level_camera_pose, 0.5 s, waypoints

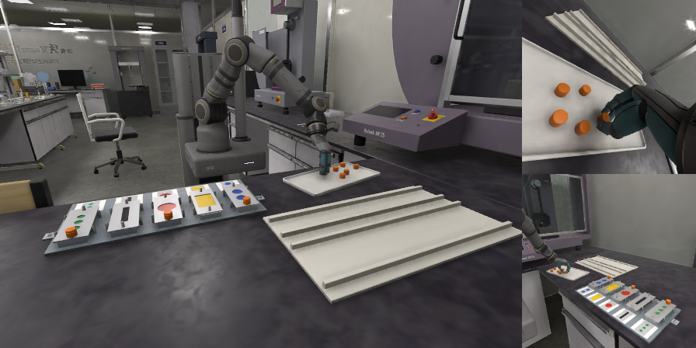R 195 290 812, 0 100 -7, 3 -7 -100, 11, tips 13 28 104, 18 53 105, 3 50 105. Base. Camera 1112, 0 35 94, 100 1 0
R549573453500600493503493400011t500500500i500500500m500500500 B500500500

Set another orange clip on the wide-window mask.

R529559444500600493495493400000t501510497i500492498m500497499
